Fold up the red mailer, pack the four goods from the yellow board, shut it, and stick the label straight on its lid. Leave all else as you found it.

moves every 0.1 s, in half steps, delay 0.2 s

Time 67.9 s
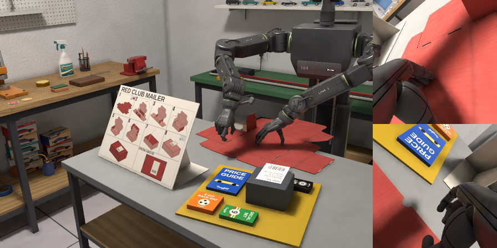C521 R538642590509599513446516417025t513513591i513566592m505536562r492534556l482532550e543572675 L582655605497600501598503483081t512509603i518411604m503411605r490410602l476412586e667573583

Lt502498500
Lm500519502
hold
Lt503498501
Lm499519502
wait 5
Lt504498500m499518502
hold
hold
Lm499518503
hold
hold
Lt504499501
Lt505499501m499518502
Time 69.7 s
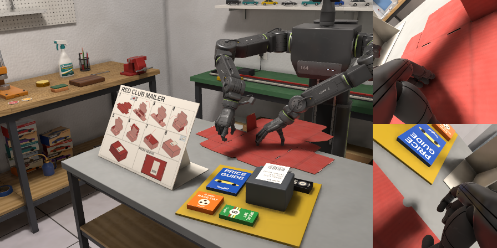C521 R538641589509599513446516417025t513513591i513566592m505536562r492534556l482532550e543572675 L582655605497600500598503482081t512508602i518411604m503410605r490410602l476412586e667573583

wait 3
R489526493511506494500 L513500500m499517502
R477550491518510488500 L517480504501498494500
R473566489523512484500 L532468517501502502500
R481562492520510486500 L548464536503508510500t498502500m500507500
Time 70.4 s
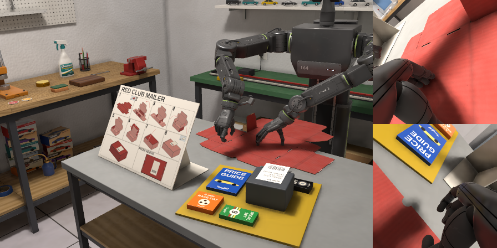C521 R537644589511598516445519419025t513513591i513566592m505536562r492534556l482532550e543573675 L582655605498600500598502482081t515508603i518411604m503414606r490410602l476412586e667572583

R493550501515506490500 L567470556505514522500t496503500m501489499
R502542506 L579480567506516526500m501484498
R504528505506500498500 L577494566507516528500m501486498
R504516502502500499500 L567506556508514522500
